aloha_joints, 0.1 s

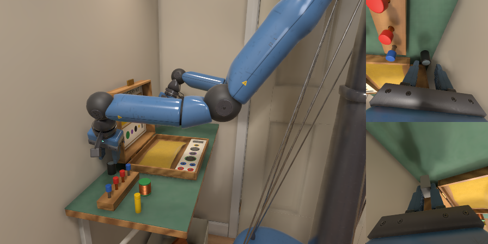R joints -2 21 79 18 -80 -73, 636 -126 85, 33 32 -89, -93 29 -24, 21. L joints 16 28 67 25 -85 -98, 637 273 73, 26 -37 -89, 96 17 20, 41. Torso joints 706. Base. Camera 174 861 430, 31 -90 -31, -94 -33 1
[0.273, 0.480, 1.164, 0.444, -1.492, -1.712, 0.44, -0.038, 0.365, 1.379, 0.319, -1.390, -1.279, 0.22, 0.706, 0.000, 0.000, 0.000]

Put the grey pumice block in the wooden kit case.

[0.273, 0.479, 1.166, 0.444, -1.492, -1.712, 0.44, -0.066, 0.257, 1.550, 0.249, -1.380, -1.090, 0.00, 0.706, 0.000, 0.000, 0.000]
